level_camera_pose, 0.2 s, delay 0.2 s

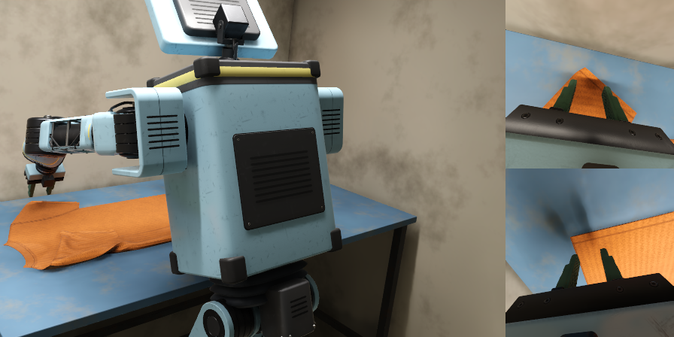R -219 583 1830, -1 100 -1, 64 0 -77, 38. L -658 584 1600, -36 83 43, 78 1 63, 47. Base. Camera 1437, 2 27 96, 100 -8 0
R445646707499600499564500423038 L336646650464583543578501563047 B500500500

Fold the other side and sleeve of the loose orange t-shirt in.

R444652709499600499564500423038 L334652653465584542578501563047
